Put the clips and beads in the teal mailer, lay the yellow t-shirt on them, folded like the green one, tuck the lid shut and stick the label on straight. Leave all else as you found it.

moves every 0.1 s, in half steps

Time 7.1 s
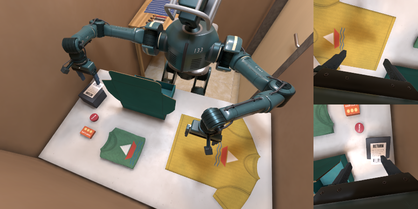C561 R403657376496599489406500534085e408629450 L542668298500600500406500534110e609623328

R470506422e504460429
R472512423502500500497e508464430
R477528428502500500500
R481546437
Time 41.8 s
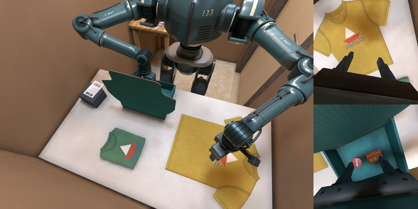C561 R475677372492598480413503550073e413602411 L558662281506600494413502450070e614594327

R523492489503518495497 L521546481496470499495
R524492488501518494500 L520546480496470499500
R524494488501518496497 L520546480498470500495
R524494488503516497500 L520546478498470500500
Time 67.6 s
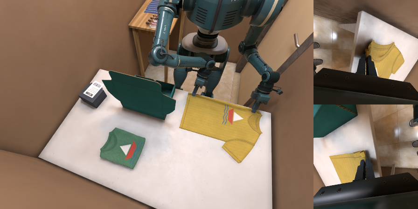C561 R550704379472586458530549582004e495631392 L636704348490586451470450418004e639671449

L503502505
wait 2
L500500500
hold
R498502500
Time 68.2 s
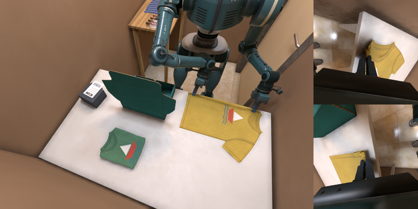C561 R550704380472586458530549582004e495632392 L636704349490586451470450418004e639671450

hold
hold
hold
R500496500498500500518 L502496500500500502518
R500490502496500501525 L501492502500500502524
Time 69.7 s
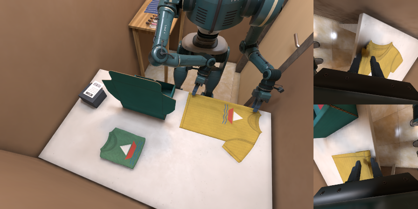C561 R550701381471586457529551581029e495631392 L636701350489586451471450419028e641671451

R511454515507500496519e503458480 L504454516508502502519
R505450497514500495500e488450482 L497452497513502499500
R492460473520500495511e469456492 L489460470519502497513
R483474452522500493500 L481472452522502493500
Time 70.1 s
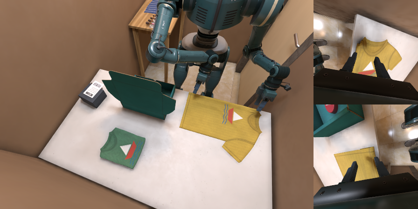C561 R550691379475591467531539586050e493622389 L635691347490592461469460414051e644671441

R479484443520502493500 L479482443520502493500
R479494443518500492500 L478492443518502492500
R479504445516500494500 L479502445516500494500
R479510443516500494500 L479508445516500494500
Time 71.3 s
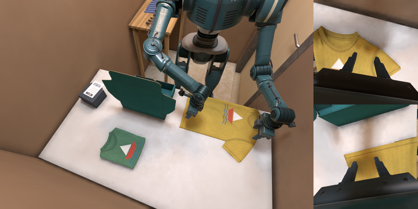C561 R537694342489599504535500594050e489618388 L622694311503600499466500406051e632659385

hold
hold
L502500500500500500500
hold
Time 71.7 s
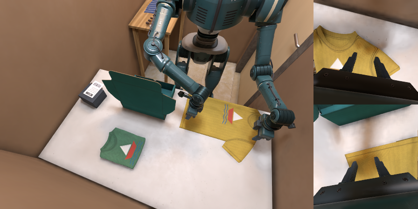C561 R537694342489599504535500594050e490618388 L622694311503600498466500406051e631658384

hold
R502514500 L503514505
R504528501499498498500 L508528510
R505534503499498496500 L510534511
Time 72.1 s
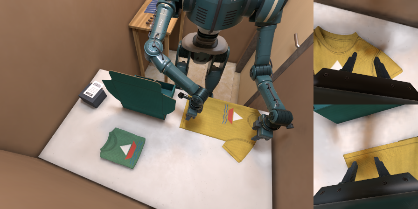C561 R537698342490599504534500594050e490620389 L623698312504600498466500406051e632659385

R505532503499500496500 L510532509
R505532503499500496500 L508532510500498500500
R505530503 L508530510
R504518501499500498500 L505518505
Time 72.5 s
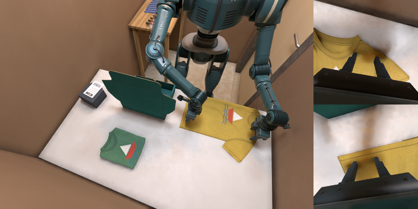C561 R538704342493600503534500594050e491624390 L625704314504600499467500406051e633661388

hold
L500500500
hold
hold
R500502500 L500502500
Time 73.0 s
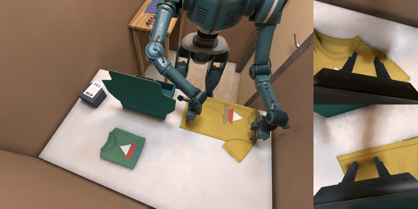C561 R538705342493600503534500594050e491624390 L625705314504600499467500406051e633661388

R500506500 L500504500
R500508500 L500508500
R500506500 L500508500
R498506500 L500508500
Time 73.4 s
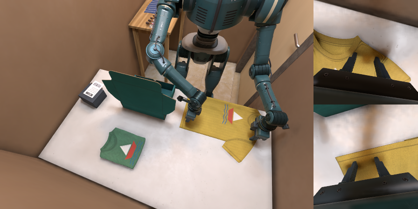C561 R538706342493600502534500594050e492625390 L625706314504600498467500406051e633661388

R500508500500500500494 L500508502502500500493
R500508502
R500508506502500500493 L501508504502500500490
L502508507
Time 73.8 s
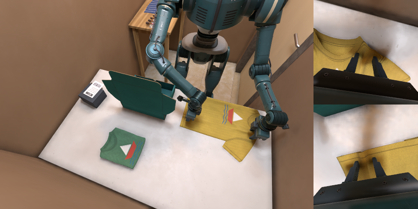C561 R539706342493600502534500594039e492625390 L625706314503600498466499406039e633661389

R500508508502500500496 L504508509502500500495
R502508509 L504508509
R502506509502500500494 L504508507502500499495
R502506509 L504508507
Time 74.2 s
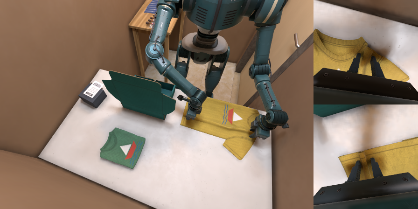C561 R539706344493600502534500594029e491625390 L625706315503600499466500406030e633662389

R500508508502500500495 L504508507500500500494
R500506508 L504508509
R500506508502500500494 L504508507502500499495
R502508509 L504508507
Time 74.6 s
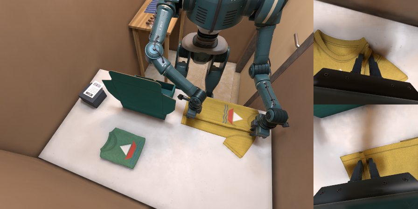C561 R539706345493600502534500594019e491625390 L626706316503600498466500406019e634662391

R502508507502500500495 L502508507502500500495
R502506509 L504508509
R500506508502500500495 L504508509500500498494
R500508508 L504508509
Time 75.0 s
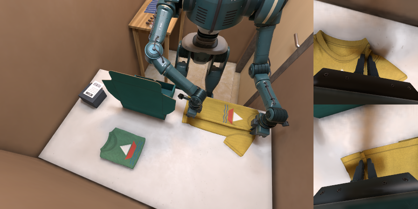C561 R540706346493600502534500594011e490625391 L626706317503600498466499406010e634663392

R500508508502500500494 L504510507502498500495
R502506509502500500494 L504508509502498500495
R502508509 L504508509502500499500
hold
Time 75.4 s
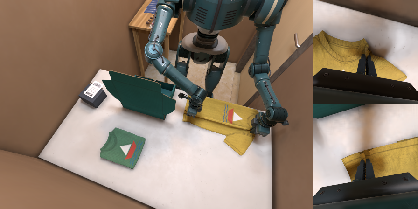C561 R540706347493600502534500594004e490625391 L626706318503600498466499406004e635663393

R499506506
R499506504502500500490 L503508505502500500490
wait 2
L501508502
hold
R499504504 L501506502
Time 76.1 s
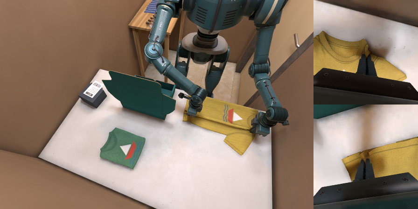C561 R540706347493600502534500594003e490625391 L627706319502600498466499406003e635664393

R499492506500500502500 L503494505499500498500
R500476506497500505500 L504480507496500499500
R502462507495500505500 L504466507492500500500
R504458509497500505500 L504460509492500500500
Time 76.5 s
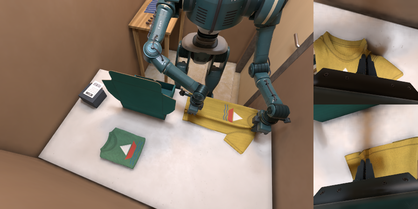C561 R541702348491600500534503594003e488622390 L627702320503600495466496406003e636665395

R504462509495500505500 L505462512492498500500
R503466511495500505500 L506466510493498502500
R505468514495500503500 L505470512493500502500
R504470516495500503500 L506470516491500502500
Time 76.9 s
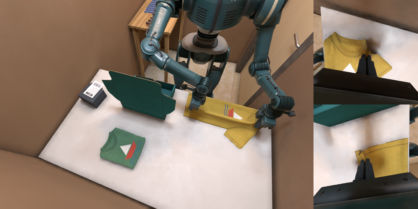C561 R542694351488599496534508594003e486618390 L628694322502599489466491406003e638666398

R506468518493500502500 L508468517491500504500
R508464518491500502500 L508466518491500504500
R506466518493500502500 L508466518491500504500
R504468516493500502500 L508468517491500504500
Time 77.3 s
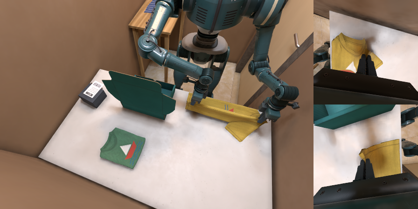C561 R543687355486599491534513593003e484614389 L629687326500598483467484407003e640667403

R506466516493500504500 L508468517491500504500
R508464518493500504500 L508466518491500504500
R507468520493500502500 L508468518491500504500
R507474520493500502500 L508472518491498502500
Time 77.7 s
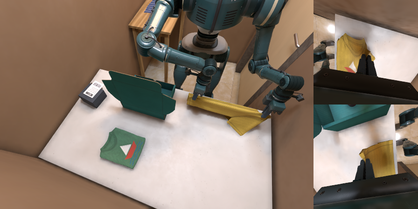C561 R544679359484598485533519592003e483610389 L631679331496597475467475409003e641669407

R507476520493500502500 L507476520491498502500
R509478523493500502500 L509478523491500504500
R510478527493500504500 L512478526491500504500
R511476530493500504500 L513478530491500504500e515506531
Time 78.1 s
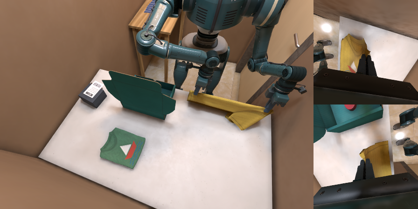C561 R546674363482596481533524591003e483608388 L633675335495595469468469411003e642670412

R511478530493500504500 L511478528491500504500e527502532
R511480528493500502500 L512480526491500504500e535498532
R509480529493500502500 L511480528491498504500e539496535
R511478530493500502500 L513478530489498503500e541492540
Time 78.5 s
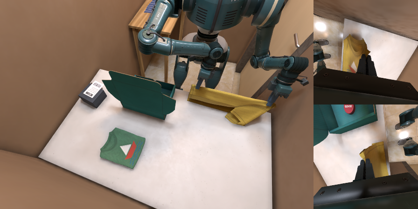C561 R549669371480595475532531590003e485606387 L635669342492592461469461413003e649670419

R511480530493500502500 L513480530491500504500e541490540
R511482530493500502500 L511484528493500502500e540488537
R510484532495500503500 L511484528493500502500e539486541
R510486532495500503500e523480491 L513486528493500502500e534486544
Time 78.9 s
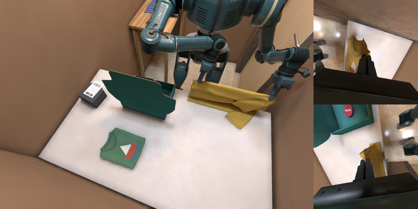C561 R551665377478593470532535588003e489605386 L637666348490589456470455416003e658667427

R507492520e516480494 L508492518e522492528
L502496507e508498508
Le501500502
L500500498498498500500
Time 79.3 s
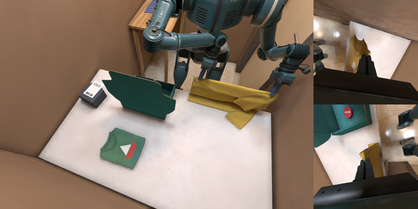C561 R552664380478592469531537588003e491602385 L638664351489588454470453417003e661666431

hold
hold
hold
hold
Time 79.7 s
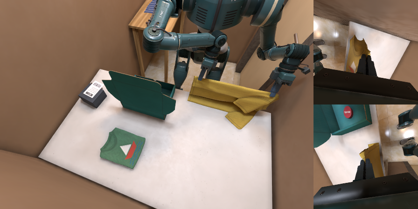C561 R552664380478592469531537588003e491602385 L638664351490588453470452417003e661666431

hold
hold
hold
hold
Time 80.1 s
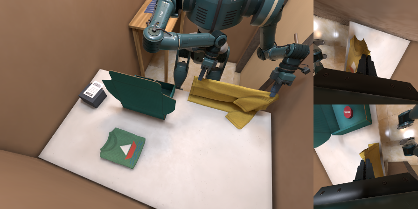C561 R552664380478592469531537588003e491602385 L638664351490588453470452417003e661666431

hold
hold
hold
hold
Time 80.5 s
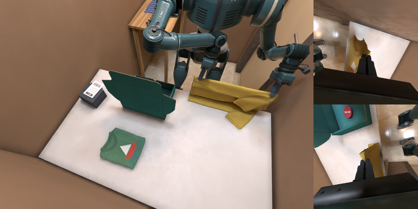C561 R552664380478592469531537588003e491602385 L638664351490588453470452417003e661666431

hold
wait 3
L500502500
Re502494500 Le499488512
Re502490500 Le496478522
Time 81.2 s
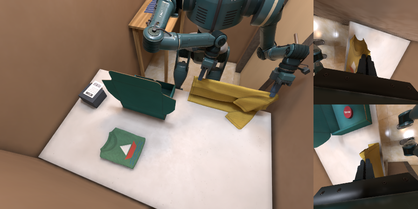C561 R552664380477592469531537588003e491602385 L638664351490588453470453417003e660665432

R501502502e504486501 Le493472527
Re504486501 Le493472527
R500500500e502488500 Le495474521
Re500490502 L501500502e496482515
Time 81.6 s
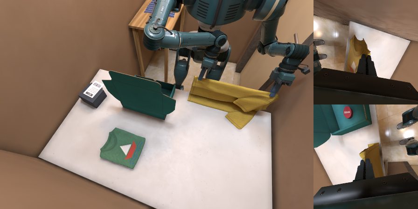C561 R552664380478592469531537588003e492599385 L638664351490588453470453417003e659659437

Le496492507
hold
hold
R500498500
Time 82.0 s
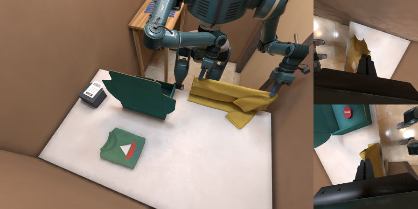C561 R552664380478592469531537588003e492598385 L638664351490588453470453417003e659658438

hold
hold
hold
R504506509507500498500 L503506511504500499500
